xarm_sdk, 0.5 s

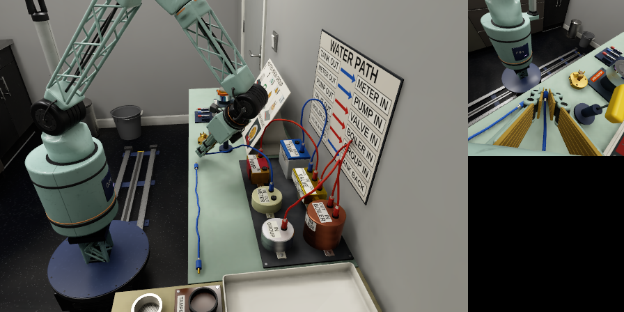R 560 -128 48, -46 45 -77, 70 71 1, 13. Camera 554 -1172 701, 10 83 -55, 99 -12 0
arm.set_servo_cartesian([559.8, -128.2, 48.5, 179.5, -40.0, 135.9])
arm.set_gripper_position(65)

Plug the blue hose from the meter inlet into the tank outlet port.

arm.set_servo_cartesian([602.2, -138.4, 102.2, 173.0, -25.7, 144.0])
arm.set_gripper_position(0)
